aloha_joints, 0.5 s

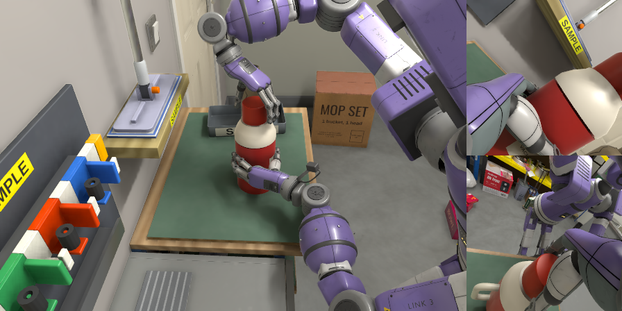R joints -7 133 24 77 -27 107 43, 422 -357 1086, 0 0 -100, -81 58 0, 95, tips 15 -9 124, 21 101 126, 4 102 125, -13 102 122. L joints 72 -7 -86 88 -42 -44 171, 424 -345 951, 11 -99 0, -99 -11 0, 96, tips 15 12 123, 21 -107 124, 4 -106 126, -13 -105 123. Torso joints 391. Base. Camera 494 434 1575, -1 -78 -63, -100 5 -5
[1.250, -0.122, -1.503, 1.532, -0.728, -0.768, 2.989, 1.00, 0.015, 0.012, 0.123, 0.021, -0.107, 0.124, 0.004, -0.106, 0.126, -0.013, -0.105, 0.123, -0.127, 2.323, 0.413, 1.338, -0.473, 1.876, 0.752, 0.99, 0.015, -0.009, 0.124, 0.021, 0.101, 0.126, 0.004, 0.102, 0.125, -0.013, 0.102, 0.122, 0.391, 0.000, 0.000, 0.000]

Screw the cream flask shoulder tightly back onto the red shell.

[1.251, -0.121, -1.503, 1.534, -0.725, -0.769, 2.988, 0.92, 0.013, -0.023, 0.125, 0.020, -0.080, 0.129, 0.005, -0.084, 0.126, -0.013, -0.093, 0.124, -0.162, 2.415, 0.557, 1.513, -0.908, 1.995, 0.006, 0.99, 0.015, -0.009, 0.124, 0.021, 0.102, 0.126, 0.004, 0.103, 0.126, -0.013, 0.102, 0.122, 0.391, 0.000, 0.000, 0.000]
